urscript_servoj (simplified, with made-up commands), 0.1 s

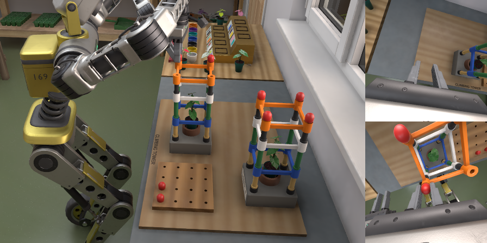R joints 127 26 -97 97 -57 95 -92, 387 -71 332, 1 1 -100, -31 -95 -1, 21. L joints 128 47 -114 133 -99 68 -103, 409 135 236, 52 -10 -85, -18 -98 0, 30. Torso joints 326. Base. Camera 221 -1229 854, 13 82 -56, 99 -14 3
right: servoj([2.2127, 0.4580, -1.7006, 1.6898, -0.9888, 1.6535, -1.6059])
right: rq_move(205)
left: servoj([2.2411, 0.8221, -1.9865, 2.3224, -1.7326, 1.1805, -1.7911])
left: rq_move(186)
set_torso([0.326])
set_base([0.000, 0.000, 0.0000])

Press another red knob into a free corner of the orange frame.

right: servoj([2.2137, 0.4642, -1.6979, 1.6989, -0.9925, 1.6509, -1.6020])
right: rq_move(254)
left: servoj([2.2439, 0.8216, -1.9840, 2.3201, -1.7273, 1.1822, -1.7941])
